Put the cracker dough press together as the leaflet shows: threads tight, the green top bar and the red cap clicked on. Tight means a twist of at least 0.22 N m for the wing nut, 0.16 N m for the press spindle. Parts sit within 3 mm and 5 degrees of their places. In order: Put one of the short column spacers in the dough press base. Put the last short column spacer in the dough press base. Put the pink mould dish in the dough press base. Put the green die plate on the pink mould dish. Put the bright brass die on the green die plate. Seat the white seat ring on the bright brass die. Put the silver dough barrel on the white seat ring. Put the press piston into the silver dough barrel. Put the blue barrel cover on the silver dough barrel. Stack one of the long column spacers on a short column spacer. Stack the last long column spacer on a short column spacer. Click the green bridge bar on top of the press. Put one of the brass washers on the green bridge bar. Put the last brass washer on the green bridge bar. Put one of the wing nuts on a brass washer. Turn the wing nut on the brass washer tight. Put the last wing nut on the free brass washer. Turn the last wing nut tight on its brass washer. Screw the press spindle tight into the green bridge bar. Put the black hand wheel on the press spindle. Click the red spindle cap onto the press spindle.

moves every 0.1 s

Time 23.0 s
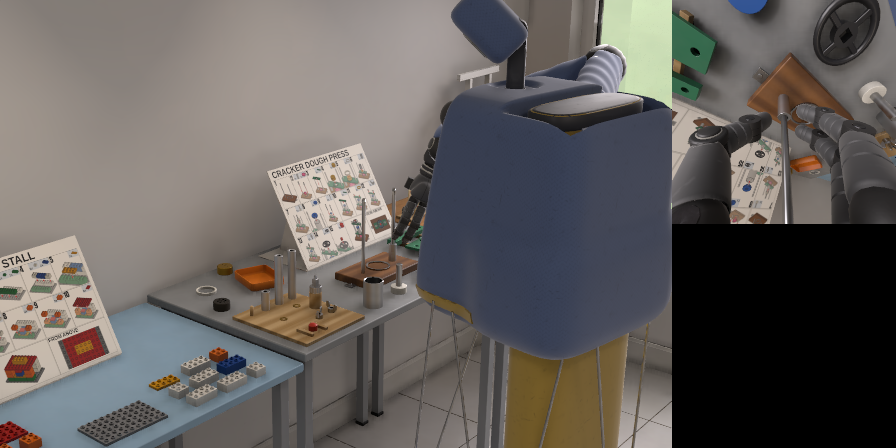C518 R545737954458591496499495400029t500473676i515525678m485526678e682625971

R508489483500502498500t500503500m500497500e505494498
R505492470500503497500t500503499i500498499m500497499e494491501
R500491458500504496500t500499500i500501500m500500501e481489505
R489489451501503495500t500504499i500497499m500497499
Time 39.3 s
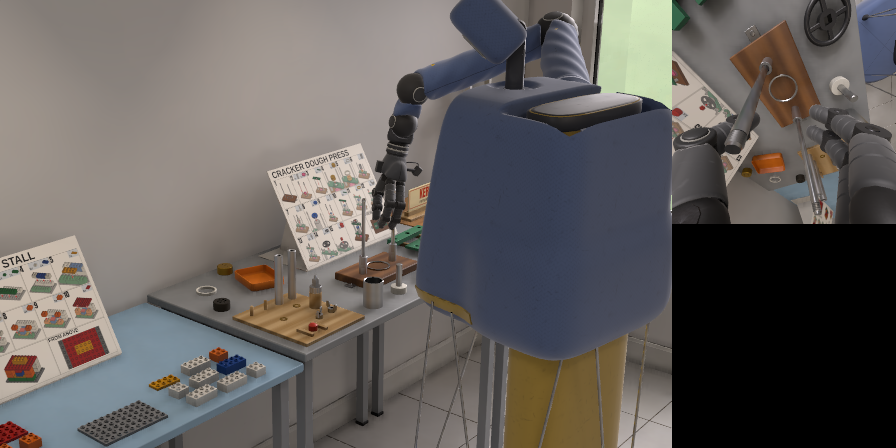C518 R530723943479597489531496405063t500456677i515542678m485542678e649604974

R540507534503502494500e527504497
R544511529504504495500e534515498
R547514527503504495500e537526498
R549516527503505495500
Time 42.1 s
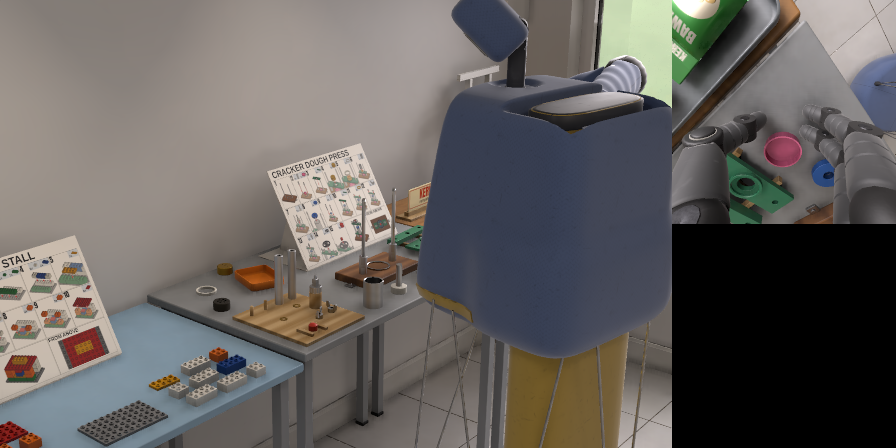C518 R597759988500600500509500400044t500466677i515533678m485532678e694632966

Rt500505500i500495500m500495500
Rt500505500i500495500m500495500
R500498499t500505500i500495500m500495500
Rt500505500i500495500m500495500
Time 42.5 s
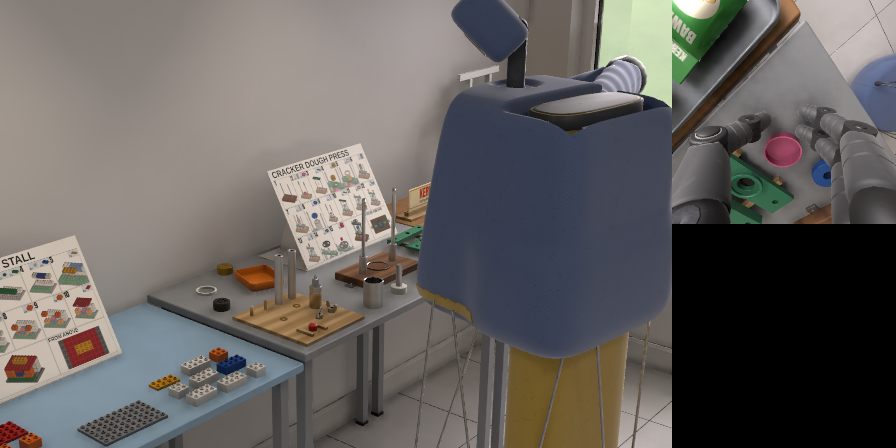C518 R597759988500600500509500400032t500472677i515527678m485527678e695632966

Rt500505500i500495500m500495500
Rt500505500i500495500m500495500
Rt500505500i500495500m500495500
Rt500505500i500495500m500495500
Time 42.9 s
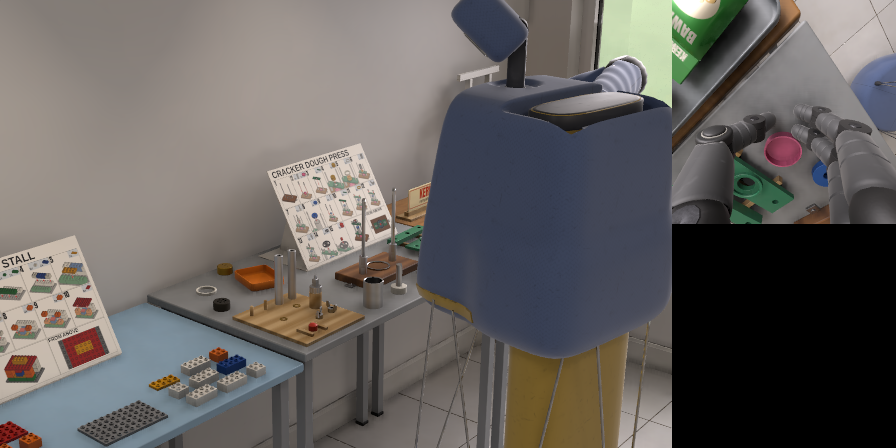C518 R597759988500600500509500400020t500479677i515521678m485521678e695632966

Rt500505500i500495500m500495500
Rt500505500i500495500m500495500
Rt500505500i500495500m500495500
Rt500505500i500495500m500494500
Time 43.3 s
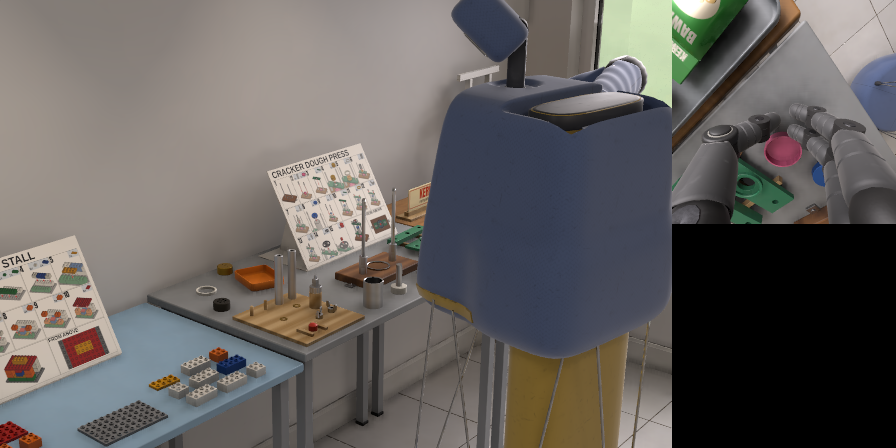C518 R597759988500600500509500400008t500485677i515515678m485515678e695632966

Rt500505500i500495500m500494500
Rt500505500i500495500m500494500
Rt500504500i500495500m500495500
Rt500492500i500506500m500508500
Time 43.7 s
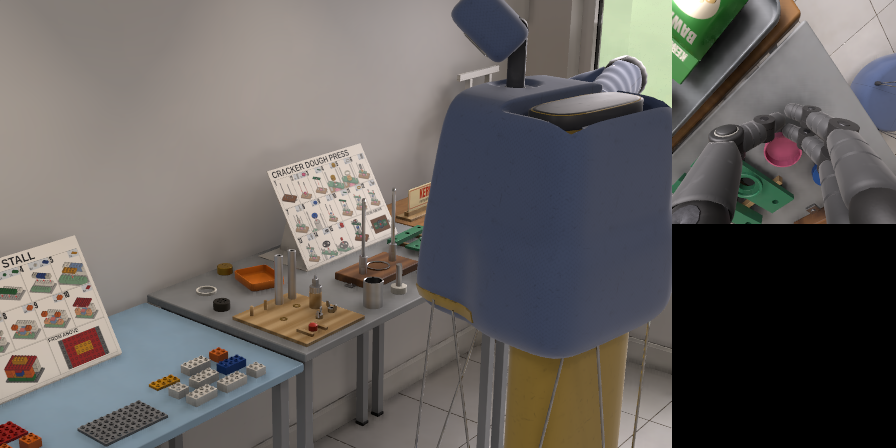C518 R597759988500600500509500400000t500490677i515510678m485509678e695632966

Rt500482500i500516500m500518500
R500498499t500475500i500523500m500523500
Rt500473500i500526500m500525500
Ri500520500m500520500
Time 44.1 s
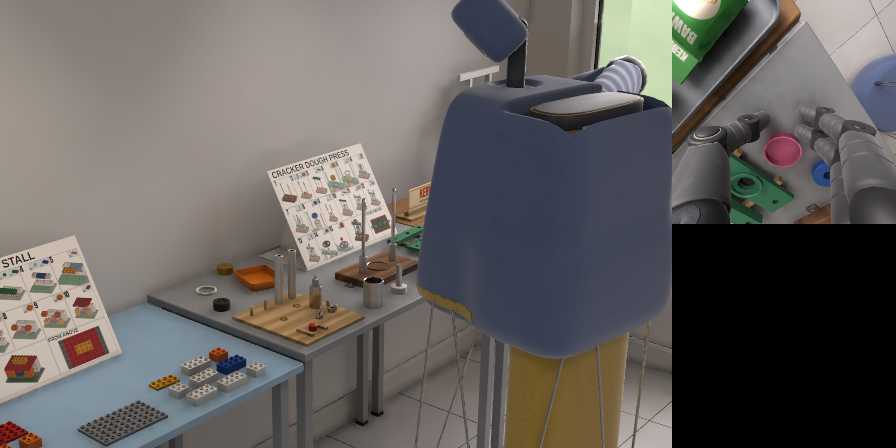C518 R597758988500600500509500400042t500466677i515531678m485530679e695632966

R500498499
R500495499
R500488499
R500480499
